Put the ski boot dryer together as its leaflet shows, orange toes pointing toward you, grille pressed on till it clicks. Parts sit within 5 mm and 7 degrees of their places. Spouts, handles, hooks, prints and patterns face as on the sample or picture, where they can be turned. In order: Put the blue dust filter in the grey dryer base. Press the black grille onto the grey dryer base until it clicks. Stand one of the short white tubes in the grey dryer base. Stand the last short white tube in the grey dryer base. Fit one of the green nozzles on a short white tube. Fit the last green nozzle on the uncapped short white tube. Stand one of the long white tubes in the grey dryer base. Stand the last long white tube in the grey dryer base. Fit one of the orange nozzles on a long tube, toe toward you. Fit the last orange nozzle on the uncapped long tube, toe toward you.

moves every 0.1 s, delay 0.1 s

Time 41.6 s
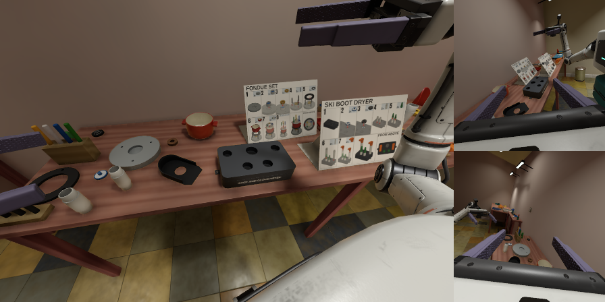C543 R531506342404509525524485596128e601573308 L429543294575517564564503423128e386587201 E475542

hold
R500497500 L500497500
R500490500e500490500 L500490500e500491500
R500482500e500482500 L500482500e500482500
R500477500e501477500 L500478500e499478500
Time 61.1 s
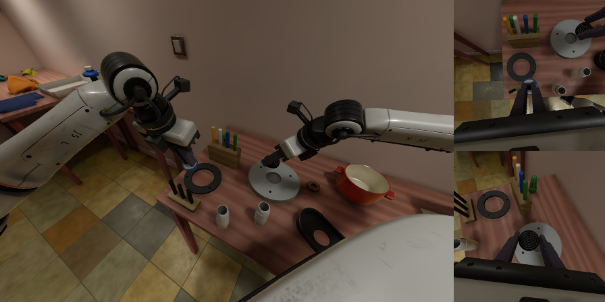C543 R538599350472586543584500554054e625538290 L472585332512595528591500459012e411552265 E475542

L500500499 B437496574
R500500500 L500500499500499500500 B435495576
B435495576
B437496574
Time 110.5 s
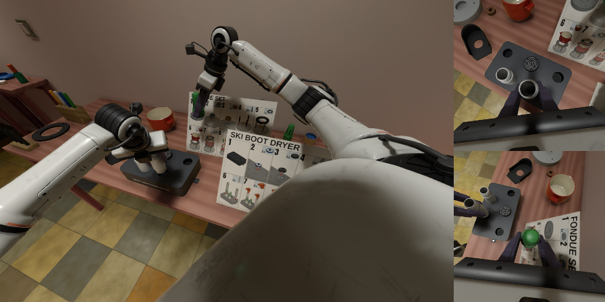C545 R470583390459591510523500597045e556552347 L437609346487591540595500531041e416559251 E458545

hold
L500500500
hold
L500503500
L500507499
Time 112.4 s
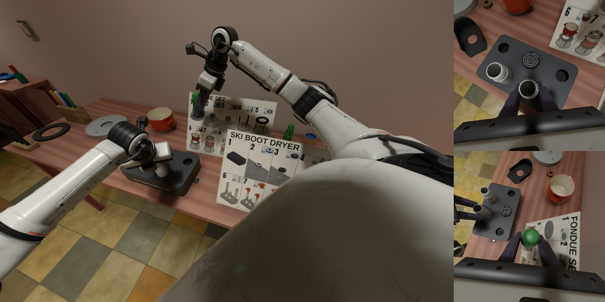C545 R470583390459591510523500597045e556552347 L436618347486590541595500531041e416563250 E458545

hold
Re503497500
Re506489501
Re509483501
Re508483501
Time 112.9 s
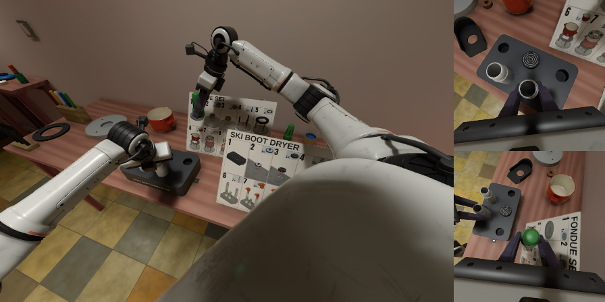C545 R470583390459591510523499597045e558548348 L436618347486590541595500531041e416563250 E458545

Re506483501
Re507483500
Re506483500
Re505485500
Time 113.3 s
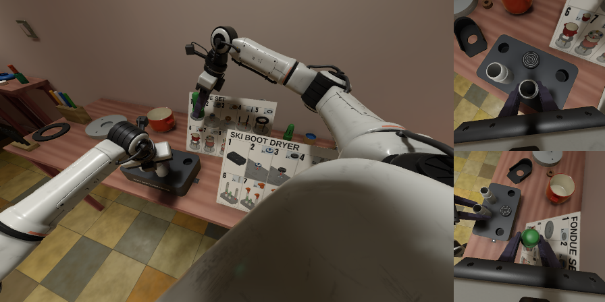C545 R470583390459591510523499597045e561541348 L436617347487590541595500531041e416563250 E458545

Re503485499 Le500504498
hold
hold
hold
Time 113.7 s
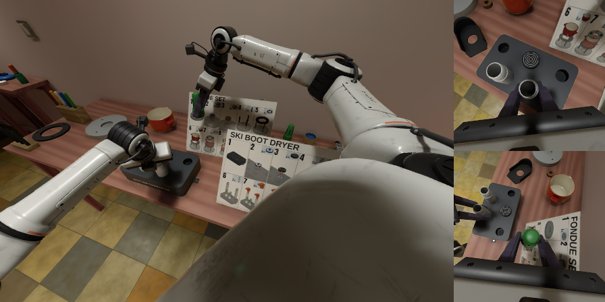C545 R470583390459591510523500597045e562537347 L436618347487590541595500531041e416563250 E458545

L500507500
L500502500499500499520
L500501500
L500501500500500500500
hold
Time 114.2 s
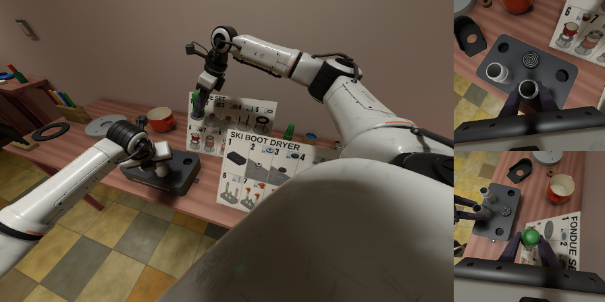C545 R470583390459591510523500597045e562537347 L437617346487591540595500531052e416563250 E458545

hold
hold
L500499500
L500492500
R499501498 L500483500
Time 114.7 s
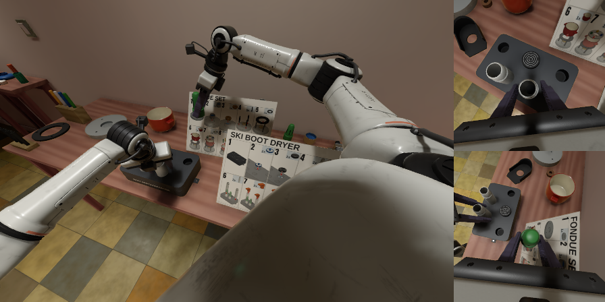C545 R470583390459591510523500597045e562537347 L437616346487590541595500531061e416562250 E458545

R492502489 L500473500
R484503479 L500465499
R475505468e491497501 L505459492500499500500e497486502
R469507460 L510458482500498500493
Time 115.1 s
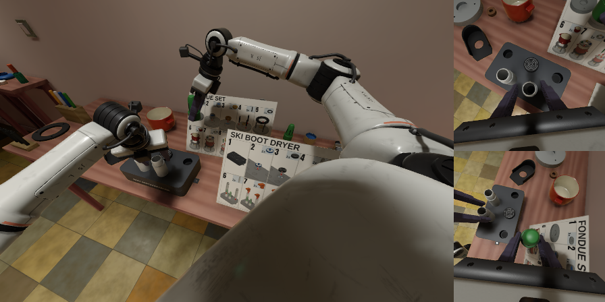C545 R464585381459591510523500597045e560537347 L438602345487590541595500531061e415556251 E458545

R468507456500499500500 L516466470
R468508456 L521478460499498500500
R468509457499499500500 L525488454
R468511458 L526495452499498500500e489499491
